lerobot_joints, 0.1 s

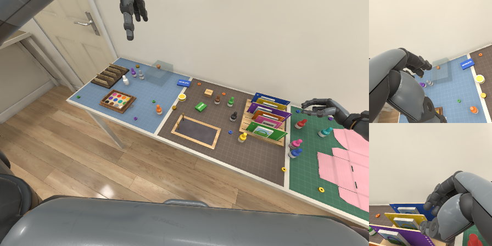R joints 1 55 16 74 109 -54 -1, 567 -519 153, 33 77 -54, 94 -34 8, 19, tips 17 29 123, 25 64 124, 6 65 124, -13 41 66. L joints 74 71 -38 120 76 -97 61, 553 169 475, 0 0 -100, -100 0 0, 96, tips 17 13 122, 29 -106 123, 6 -107 125, -18 -107 121. Torso joints 699. Base. Head 4 56. Camera 121 5 642, 56 4 -83, 7 -100 0
{"right_j1.pos": 1.1, "right_j2.pos": 54.6, "right_j3.pos": 15.8, "right_j4.pos": 74.3, "right_j5.pos": 109.3, "right_j6.pos": -54.1, "right_j7.pos": -1.2, "right_grip.pos": 20, "right_thumb_x.pos": 16.9, "right_thumb_y.pos": 28.9, "right_thumb_z.pos": 123.0, "right_index_x.pos": 25.1, "right_index_y.pos": 64.3, "right_index_z.pos": 124.4, "right_middle_x.pos": 5.6, "right_middle_y.pos": 64.8, "right_middle_z.pos": 124.2, "right_ring_x.pos": -13.2, "right_ring_y.pos": 40.6, "right_ring_z.pos": 66.1, "left_j1.pos": 74.4, "left_j2.pos": 71.1, "left_j3.pos": -37.7, "left_j4.pos": 120.1, "left_j5.pos": 75.7, "left_j6.pos": -96.8, "left_j7.pos": 61.1, "left_grip.pos": 100, "left_thumb_x.pos": 17.0, "left_thumb_y.pos": 12.7, "left_thumb_z.pos": 122.0, "left_index_x.pos": 29.1, "left_index_y.pos": -106.0, "left_index_z.pos": 123.5, "left_middle_x.pos": 5.6, "left_middle_y.pos": -106.9, "left_middle_z.pos": 124.6, "left_ring_x.pos": -18.0, "left_ring_y.pos": -107.0, "left_ring_z.pos": 121.0, "t1.pos": 698.9, "forward.pos": 0.0, "left.pos": 0.0, "turn_left.pos": 0.0, "pan.pos": 3.9, "tilt.pos": 56.0}

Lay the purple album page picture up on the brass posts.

{"right_j1.pos": 2.5, "right_j2.pos": 52.6, "right_j3.pos": 15.1, "right_j4.pos": 71.2, "right_j5.pos": 108.9, "right_j6.pos": -54.5, "right_j7.pos": -4.4, "right_grip.pos": 22, "right_thumb_x.pos": 16.5, "right_thumb_y.pos": 28.1, "right_thumb_z.pos": 123.6, "right_index_x.pos": 24.9, "right_index_y.pos": 65.0, "right_index_z.pos": 124.7, "right_middle_x.pos": 5.6, "right_middle_y.pos": 65.6, "right_middle_z.pos": 124.5, "right_ring_x.pos": -13.2, "right_ring_y.pos": 40.7, "right_ring_z.pos": 66.5, "left_j1.pos": 74.3, "left_j2.pos": 71.1, "left_j3.pos": -37.7, "left_j4.pos": 120.1, "left_j5.pos": 75.7, "left_j6.pos": -96.8, "left_j7.pos": 61.1, "left_grip.pos": 100, "left_thumb_x.pos": 17.0, "left_thumb_y.pos": 12.7, "left_thumb_z.pos": 122.0, "left_index_x.pos": 29.1, "left_index_y.pos": -106.0, "left_index_z.pos": 123.5, "left_middle_x.pos": 5.6, "left_middle_y.pos": -106.9, "left_middle_z.pos": 124.6, "left_ring_x.pos": -18.0, "left_ring_y.pos": -107.0, "left_ring_z.pos": 121.0, "t1.pos": 698.9, "forward.pos": 0.0, "left.pos": 0.0, "turn_left.pos": 0.0, "pan.pos": 3.9, "tilt.pos": 55.9}
